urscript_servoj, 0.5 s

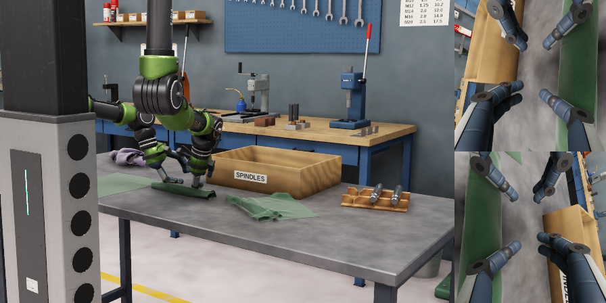R joints -17 -12 89 18 -68 -5, 450 -42 50, 66 42 -63, 69 0 72, 25, tips 0 -23 146, 12 19 146, -12 19 147. L joints -16 -12 89 18 -69 -7, 451 49 50, 66 -42 -63, -69 1 -72, 25, tips 0 23 146, 12 -19 147, -12 -20 146. Torso joints 839. Base. Camera -971 -1190 458, 79 59 -17, 60 -80 0
servoj([-0.3037, -0.2094, 1.5500, 0.3148, -1.1953, -0.0906]) # right
rq_move(204) # right
set_thumb([0.000, -0.023, 0.146]) # right
set_index([0.012, 0.019, 0.146]) # right
set_middle([-0.012, 0.019, 0.147]) # right
servoj([-0.2775, -0.2108, 1.5514, 0.3170, -1.2058, -0.1211]) # left
rq_move(204) # left
set_thumb([0.000, 0.023, 0.146]) # left
set_index([0.012, -0.019, 0.147]) # left
set_middle([-0.012, -0.020, 0.146]) # left
set_torso([0.839])
set_base([0.000, 0.000, 0.0000])

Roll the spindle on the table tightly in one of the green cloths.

servoj([-0.3428, -0.3004, 1.6549, 0.3083, -1.1904, -0.0494]) # right
rq_move(208) # right
set_thumb([0.000, -0.021, 0.145]) # right
set_index([0.012, 0.020, 0.146]) # right
servoj([-0.3127, -0.3031, 1.6538, 0.3121, -1.1955, -0.0880]) # left
rq_move(208) # left
set_thumb([0.000, 0.020, 0.145]) # left
